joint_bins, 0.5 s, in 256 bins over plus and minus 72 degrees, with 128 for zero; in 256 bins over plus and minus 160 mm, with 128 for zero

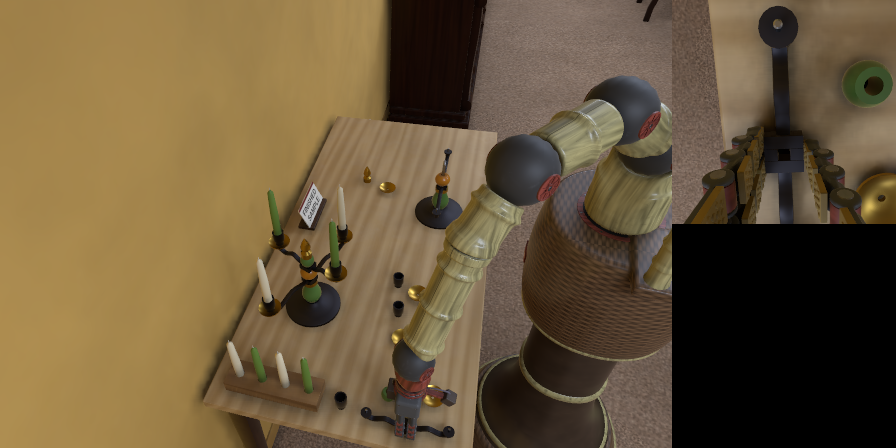R joints -53 51 33 75 0 21 48, 386 479 24, 0 0 -100, 10 -100 0, 32. Torso joints 419. Base. Camera 301 1000 1177, 28 -66 -70, -94 -35 -5

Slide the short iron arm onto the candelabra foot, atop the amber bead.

128 125 128 130 128 129 127 0 128 128 128 128
